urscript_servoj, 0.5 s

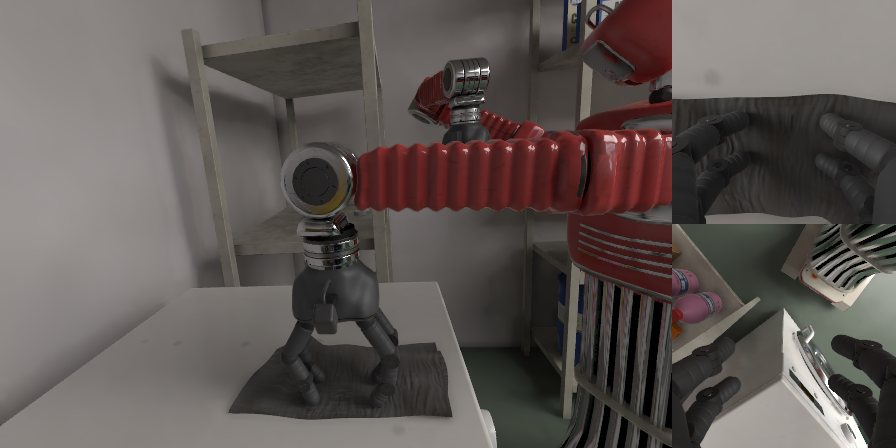R joints 140 45 -100 127 -56 90 136, 362 -158 1007, 0 -1 -100, -54 84 -1, 76, tips 18 -46 146, 18 46 147, -18 46 147, -18 -46 147. L joints 103 9 -91 33 -88 93 4, 725 157 866, 0 0 -100, 94 -35 0, 56, tips 18 36 147, 18 -36 147, -18 -36 147, -18 36 147. Torso joints 295. Camera 790 500 1130, -20 -96 -21, -97 22 -9
servoj([2.4362, 0.7901, -1.7398, 2.2139, -0.9834, 1.5633, 2.3732]) # right
rq_move(101) # right
set_thumb([0.018, -0.046, 0.146]) # right
set_index([0.018, 0.046, 0.147]) # right
set_middle([-0.018, 0.046, 0.147]) # right
set_ring([-0.018, -0.046, 0.147]) # right
servoj([1.8041, 0.1491, -1.5864, 0.5774, -1.5283, 1.6269, 0.0698]) # left
rq_move(143) # left
set_thumb([0.018, 0.036, 0.147]) # left
set_index([0.018, -0.036, 0.147]) # left
set_middle([-0.018, -0.036, 0.147]) # left
set_ring([-0.018, 0.036, 0.147]) # left
set_torso([0.295])

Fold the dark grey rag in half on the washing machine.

servoj([2.4325, 0.7898, -1.7426, 2.2143, -0.9870, 1.5607, 2.3726]) # right
servoj([1.8111, 0.1248, -1.6180, 0.7396, -1.4895, 1.6049, 0.2464]) # left
set_middle([-0.018, -0.037, 0.147]) # left
set_ring([-0.018, 0.038, 0.148]) # left
set_torso([0.296])
